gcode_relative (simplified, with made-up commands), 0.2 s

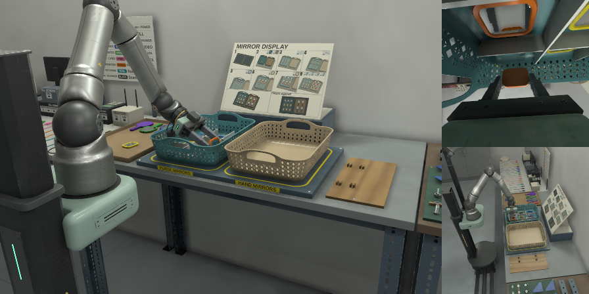R 458 -122 70, 0 -84 -54, 100 0 0, 59. Base. Camera -582 -751 479, 82 47 -33, 48 -87 -4

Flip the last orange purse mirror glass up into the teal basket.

G91 G1 X-0.1 Y-0.3 Z-2.1 A0.0 B0.0 C0.0 S57.1
